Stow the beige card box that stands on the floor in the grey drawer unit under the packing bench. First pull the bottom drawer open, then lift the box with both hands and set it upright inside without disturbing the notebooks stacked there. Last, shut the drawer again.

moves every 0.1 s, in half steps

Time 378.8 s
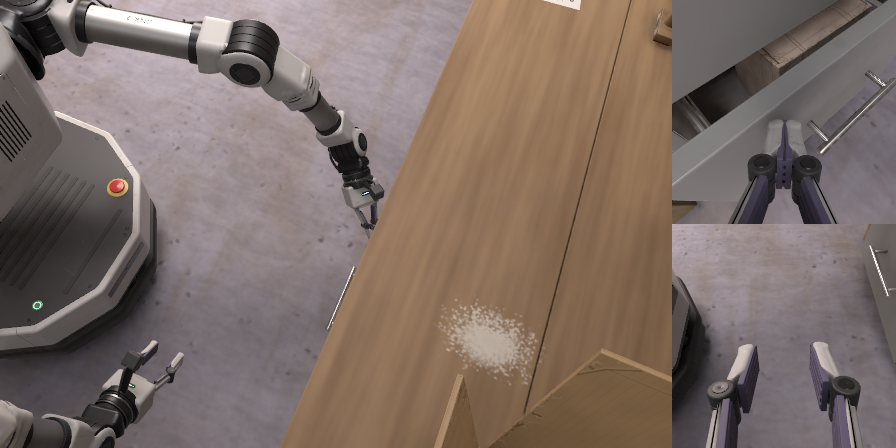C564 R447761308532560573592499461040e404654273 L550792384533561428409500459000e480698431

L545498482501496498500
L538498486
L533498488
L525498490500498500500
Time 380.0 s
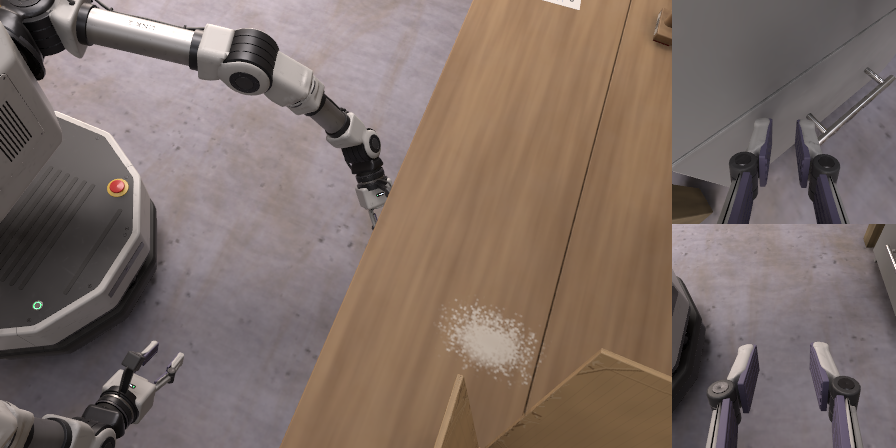C564 R447762308532560573592499461040e404654273 L555789384536561429410501456031e480702430

L440454566500502500539
L437452567
R500498500 L441456560
L450464551
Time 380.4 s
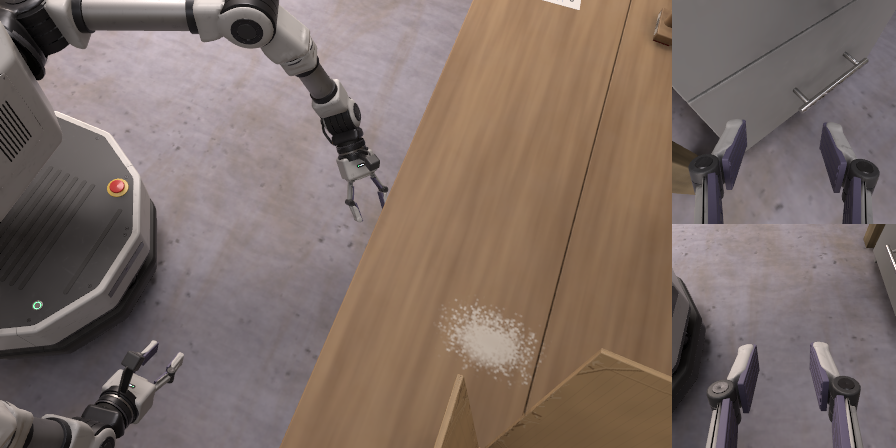C564 R447761308532560573592499461040e404654273 L544780397536561429410501456057e480684441

L457470541
L472480524
hold
R498500499
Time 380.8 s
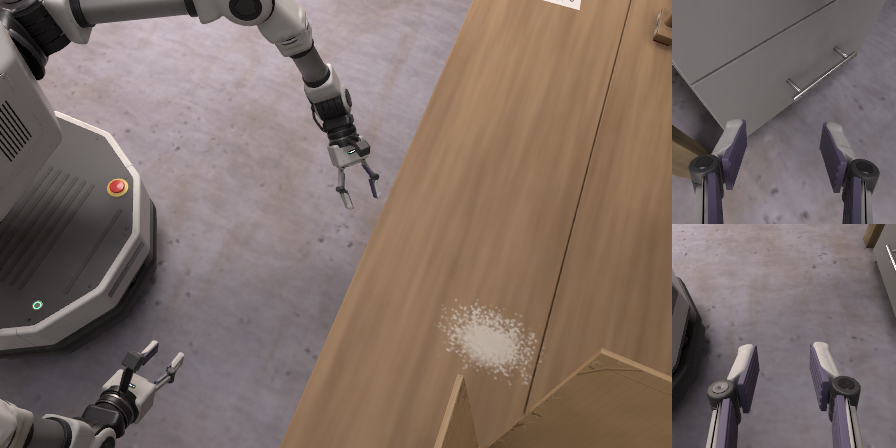C564 R447761308532560573592499461040e404654273 L540777401535561429410501456057e479677448

hold
L497498501
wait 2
L497498501
hold
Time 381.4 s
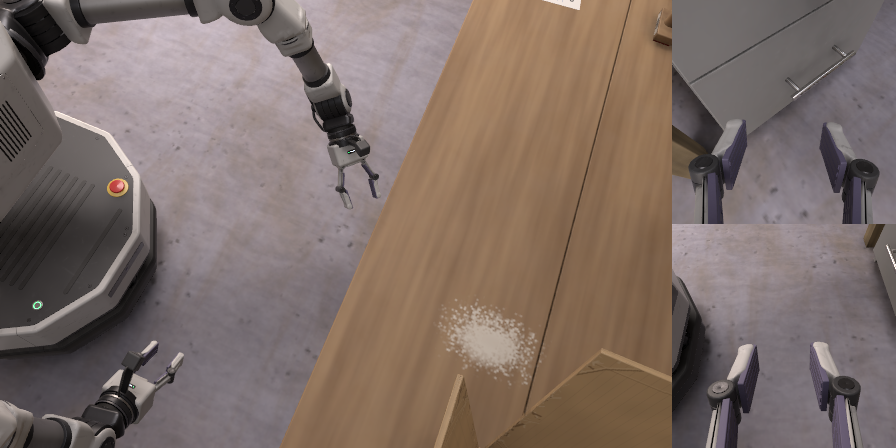C564 R447762308532560573592499461040e404654273 L540777402535561429410501457057e479677448

hold
hold
hold
hold
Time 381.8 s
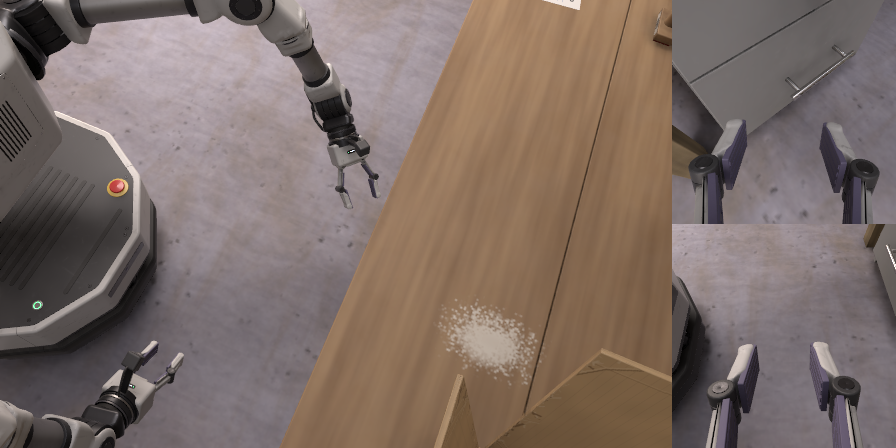C564 R447761308532560573592499461040e404654273 L540777402535561429410501457057e479677448

hold
hold
hold
hold
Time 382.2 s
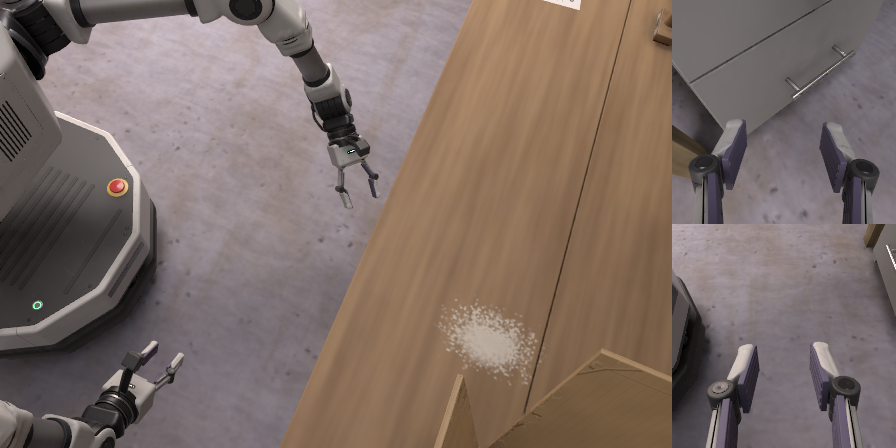C564 R447761308532560573592499461040e404654273 L540777402535561429410501457057e479677448

done
